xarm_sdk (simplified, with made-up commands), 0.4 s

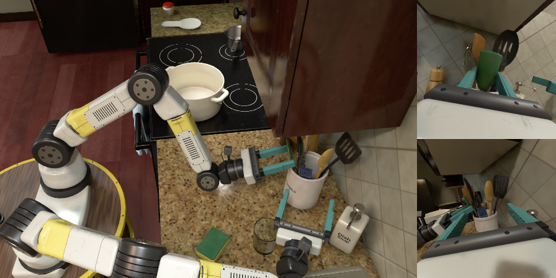R 844 -128 216, 39 92 8, 91 -40 7, 110. L 824 43 206, 95 0 32, 0 -100 0, 52. Camera 542 -727 1091, 3 69 -72, 100 -5 0
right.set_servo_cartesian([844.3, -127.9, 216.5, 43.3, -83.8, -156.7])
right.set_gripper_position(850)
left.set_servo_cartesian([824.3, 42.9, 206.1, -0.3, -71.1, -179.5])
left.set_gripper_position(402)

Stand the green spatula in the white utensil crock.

right.set_servo_cartesian([844.8, -127.7, 216.0, 43.1, -83.8, -156.5])
left.set_servo_cartesian([824.9, 43.3, 203.0, -0.4, -71.6, -179.5])
left.set_gripper_position(495)
